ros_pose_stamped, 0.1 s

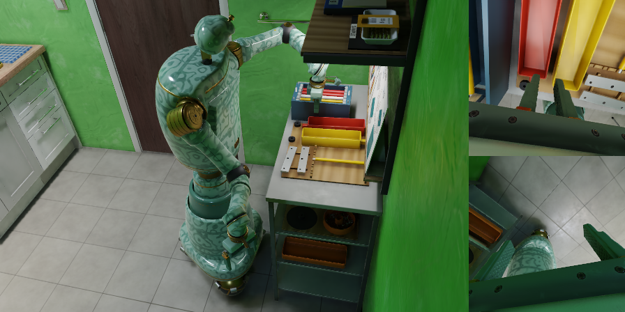R 322 -472 -3, 0 0 -100, -50 -86 0, 110. L 443 275 155, 0 1 -100, 7 -100 -1, 24. Base. Camera 712 -1288 1255, -31 69 -65, 94 33 -10
right_pose: {position: {x: 0.3215, y: -0.4720, z: -0.0031}, orientation: {x: -0.966, y: 0.260, z: 0.000, w: 0.001}}
right_gripper: {position: 0.1100}
left_pose: {position: {x: 0.4435, y: 0.2752, z: 0.1553}, orientation: {x: -0.999, y: -0.037, z: 0.001, w: 0.004}}
left_gripper: {position: 0.0237}
base: {forward: 0.0000, left: 0.0000, turn_left: 0.000}

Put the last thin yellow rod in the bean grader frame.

right_pose: {position: {x: 0.3215, y: -0.4721, z: -0.0031}, orientation: {x: -0.966, y: 0.260, z: 0.000, w: 0.001}}
left_pose: {position: {x: 0.4647, y: 0.2160, z: 0.1372}, orientation: {x: -0.999, y: -0.042, z: -0.004, w: 0.002}}
left_gripper: {position: 0.0272}
base: {forward: -0.0001, left: -0.0001, turn_left: 0.000}
